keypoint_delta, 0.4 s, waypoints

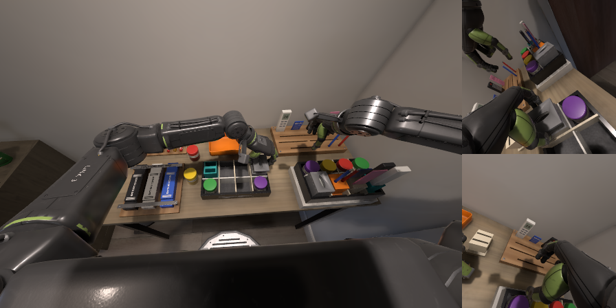R 292 420 350, 0 100 0, 19 0 98, 57, tips 15 11 125, 24 83 126, 6 83 126, -10 40 66, -22 39 59. L 115 517 313, 0 100 1, -100 0 -6, 54, tips 15 -12 125, 23 -81 125, 7 -81 125, -10 -43 56, -22 -42 51. Base. Head -3 56. Camera 621, 0 83 56, 100 0 0

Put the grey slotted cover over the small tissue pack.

R500500500502500504500500496t500500500i500501500r500500500l501501500 L498499499516500501486500499t500488499i500506499m500506499r500500500l501500500 E500500
